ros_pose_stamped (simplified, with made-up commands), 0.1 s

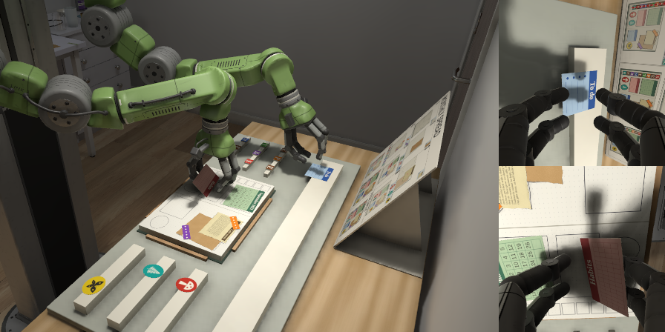R 433 99 56, 0 0 -100, -100 1 0, 40, tips 19 -19 147, 18 36 146, -18 44 146, -18 -23 147. L 617 305 87, 51 0 -86, 86 0 51, 29, tips 19 23 146, 18 -23 147, -18 -22 146, -18 23 147. Base. Camera 868 -663 657, -35 77 -53, 90 43 5
right_pose: {position: {x: 0.4335, y: 0.0992, z: 0.0557}, orientation: {x: 0.703, y: -0.711, z: -0.002, w: 0.000}}
right_gripper: {position: 0.0399}
right_thumb: {thumb_x: 0.0187, thumb_y: -0.0195, thumb_z: 0.1465}
right_index: {index_x: 0.0184, index_y: 0.0364, index_z: 0.1455}
right_middle: {middle_x: -0.0184, middle_y: 0.0444, middle_z: 0.1458}
right_ring: {ring_x: -0.0184, ring_y: -0.0230, ring_z: 0.1471}
left_pose: {position: {x: 0.6172, y: 0.3050, z: 0.0867}, orientation: {x: 0.680, y: 0.684, z: 0.186, w: 0.187}}
left_gripper: {position: 0.0294}
left_thumb: {thumb_x: 0.0186, thumb_y: 0.0229, thumb_z: 0.1463}
left_index: {index_x: 0.0184, index_y: -0.0225, index_z: 0.1466}
left_middle: {middle_x: -0.0184, middle_y: -0.0225, middle_z: 0.1464}
left_ring: {ring_x: -0.0184, ring_y: 0.0227, ring_z: 0.1468}
base: {forward: 0.0000, left: 0.0000, turn_left: 0.000}

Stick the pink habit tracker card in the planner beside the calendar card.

right_pose: {position: {x: 0.4336, y: 0.0990, z: 0.0556}, orientation: {x: 0.703, y: -0.711, z: -0.002, w: 0.001}}
right_gripper: {position: 0.0386}
right_thumb: {thumb_x: 0.0187, thumb_y: -0.0190, thumb_z: 0.1467}
right_index: {index_x: 0.0184, index_y: 0.0311, index_z: 0.1461}
right_middle: {middle_x: -0.0184, middle_y: 0.0280, middle_z: 0.1447}
right_ring: {ring_x: -0.0184, ring_y: -0.0213, ring_z: 0.1465}
left_pose: {position: {x: 0.6172, y: 0.3051, z: 0.0866}, orientation: {x: 0.680, y: 0.684, z: 0.186, w: 0.187}}
left_gripper: {position: 0.0298}
left_thumb: {thumb_x: 0.0186, thumb_y: 0.0230, thumb_z: 0.1463}
left_index: {index_x: 0.0184, index_y: -0.0229, index_z: 0.1467}
left_middle: {middle_x: -0.0184, middle_y: -0.0228, middle_z: 0.1465}
left_ring: {ring_x: -0.0184, ring_y: 0.0230, ring_z: 0.1469}
